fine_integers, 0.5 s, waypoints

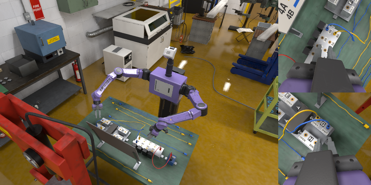R 670 -395 967, 42 35 -84, 78 -62 13, 23. L 610 137 1002, 25 -40 -88, -91 -40 -8, 23. Base. Camera 1423 556 2244, -64 -42 -64, -56 83 2
66963,-39454,96692,-25787,-13038,-8422,2265,61040,13712,100223,23909,-15923,6551,2265,0,0,0

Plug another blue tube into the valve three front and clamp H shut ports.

59985,-37977,97000,-27356,-18849,-1791,2564,55833,26592,100326,25982,-19599,400,2564,-8,0,2
